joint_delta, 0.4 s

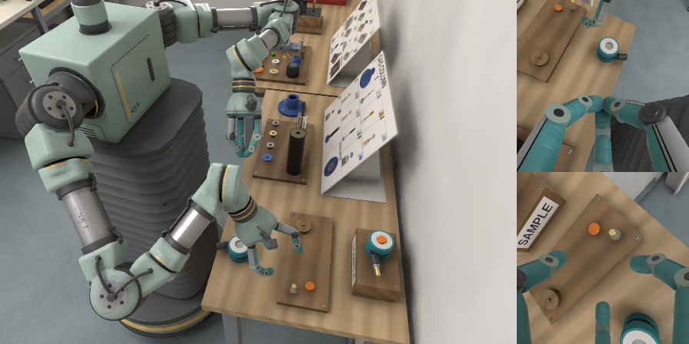R joints 43 36 -44 123 82 -129 -98, 518 -200 99, 50 0 -87, -82 -33 -47, 74, tips 0 -52 147, 36 21 143, -35 20 143. L joints 85 41 -88 142 -134 67 -29, 363 8 194, 19 -61 -77, -52 -73 45, 0, tips 0 8 146, 7 -3 147, -6 -4 147. Torso joints 330. Base. Camera 606 -632 836, -21 66 -72, 95 31 1

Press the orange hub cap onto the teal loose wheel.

R437500537487309645321483t500515493i495497495m504498495 L500500500499501500499500t500496499i496503497m504502497 B500500500
